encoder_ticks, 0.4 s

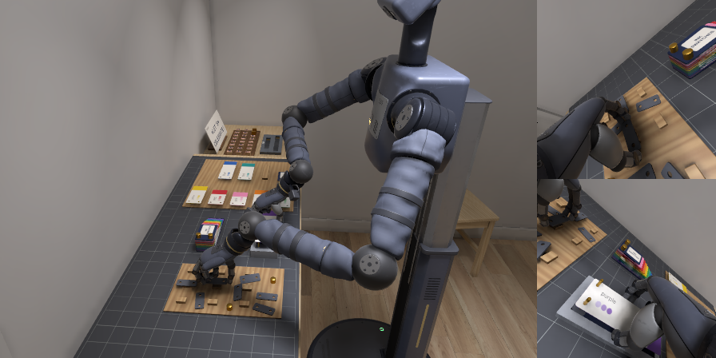R joints 58 18 -102 108 17 -88 102, 429 2 66, 0 -1 -100, 100 -5 0, 55, tips 15 12 124, 24 82 126, 6 82 125, -10 41 60, -22 41 54. L joints 23 37 -39 95 21 -59 37, 558 236 44, 0 0 -100, -100 4 0, 55, tips 15 -12 124, 24 -82 126, 6 -82 125, -10 -41 60, -22 -40 54. Torso joints 876. Base. Camera 390 1066 802, 3 -88 -47, -100 -3 0
2709,2257,890,3276,2245,1049,3212,55,15,12,124,24,82,126,6,82,125,-10,41,60,-22,41,54,2304,2471,1603,3127,2288,1373,2468,55,15,-12,124,24,-82,126,6,-82,125,-10,-41,60,-22,-40,54,876,0,0,2048

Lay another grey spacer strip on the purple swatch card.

2693,2255,883,3254,2227,1068,3215,40,15,17,124,24,79,125,6,79,125,-11,42,59,-21,41,54,2315,2480,1609,3149,2307,1343,2464,40,15,-16,124,24,-80,126,6,-78,125,-10,-41,61,-21,-40,54,876,0,0,2048
